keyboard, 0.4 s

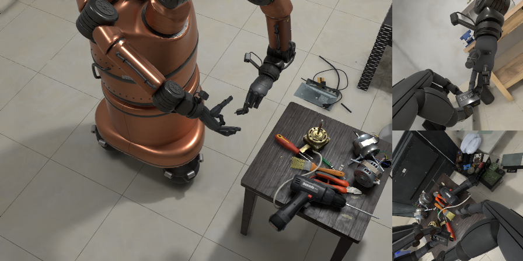R 85 1136 876, 84 21 50, 20 74 -65, 81, tips 12 -9 104, 20 86 105, 5 88 106, -8 34 55. L 123 1140 897, -40 80 -45, 25 57 78, 9, tips 14 -24 104, 13 -55 105, 5 -38 52, -8 -36 47. Camera 1460, -2 81 58, 100 2 0

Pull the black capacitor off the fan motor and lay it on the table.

R> a73 r13 s10 L> d22 f26 w42 i2 q12 j6 x9
